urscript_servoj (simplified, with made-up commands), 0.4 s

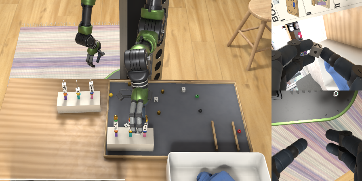R joints -20 -12 37 14 -64 10, 73 -199 505, 0 -1 -100, 100 0 0, 27, tips 0 -23 145, 12 22 147, -12 22 147. L joints 28 19 98 -13 -95 -7, 629 557 1043, 72 51 -47, -53 -3 -85, 7, tips 0 13 145, 12 -14 147, -12 -9 146. Torso joints 684. Base. Camera 1283 1043 2102, -54 -42 -73, -63 78 2
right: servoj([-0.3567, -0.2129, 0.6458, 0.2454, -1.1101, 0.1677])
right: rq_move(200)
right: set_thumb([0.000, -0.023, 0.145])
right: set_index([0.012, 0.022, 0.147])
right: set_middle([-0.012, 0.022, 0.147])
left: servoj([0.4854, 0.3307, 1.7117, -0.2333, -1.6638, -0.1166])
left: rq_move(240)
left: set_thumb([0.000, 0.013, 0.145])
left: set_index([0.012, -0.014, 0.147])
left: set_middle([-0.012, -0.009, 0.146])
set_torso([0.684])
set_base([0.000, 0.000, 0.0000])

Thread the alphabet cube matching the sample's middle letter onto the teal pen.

right: set_thumb([0.000, -0.023, 0.146])
right: set_index([0.012, 0.021, 0.147])
right: set_middle([-0.012, 0.021, 0.147])
left: servoj([0.3897, 0.3309, 1.7205, -0.3014, -1.6904, -0.3773])
left: rq_move(255)
left: set_thumb([0.000, 0.008, 0.144])
left: set_index([0.012, -0.005, 0.144])
left: set_middle([-0.012, -0.010, 0.146])
set_base([0.000, 0.000, -0.0002])
